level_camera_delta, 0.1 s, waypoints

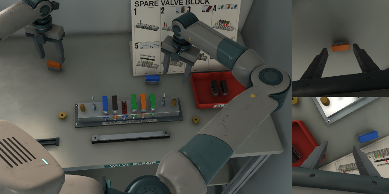R 166 985 765, 0 100 0, -87 0 50, 70. L -312 983 831, 0 100 0, 97 0 -25, 70. Base. Camera 1854, 4 83 56, 100 -5 0

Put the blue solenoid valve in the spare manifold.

R420499511500446501500 L500499499500500501500 B500500500
